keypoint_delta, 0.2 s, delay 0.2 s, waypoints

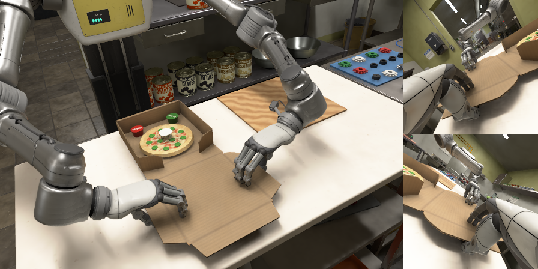R -122 546 443, 41 90 13, 86 -43 28, 51, tips 13 16 135, 25 83 135, 6 83 135, -11 83 131. L 77 546 550, -34 90 -26, 71 43 56, 51, tips 13 -16 134, 25 -82 135, 7 -83 135, -11 -83 131. Base. Camera 579, -5 60 80, 100 8 0

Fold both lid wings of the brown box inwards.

R550497516416495473405551470t501513498i500494500m500497500r500495500 L459498468575496559571551556t501496500i500501500m500501500r500501500 B500500500
